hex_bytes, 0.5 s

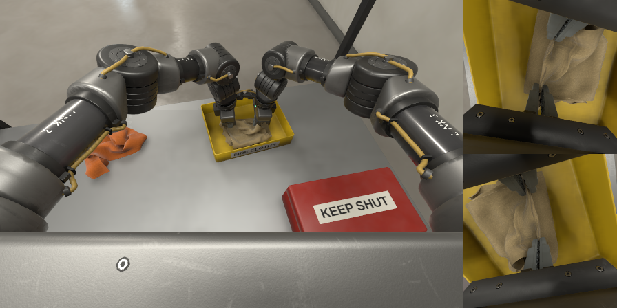R 95 644 496, -10 99 9, -6 -9 99, 2. L -6 646 492, 8 99 9, 7 9 -99, 6. Base. Head 0 61. Camera 673, 0 87 48, 100 0 0

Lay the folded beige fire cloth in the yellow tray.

8007ED7987FA80381BFFF80A8147897FD80181EEF2800800800800800
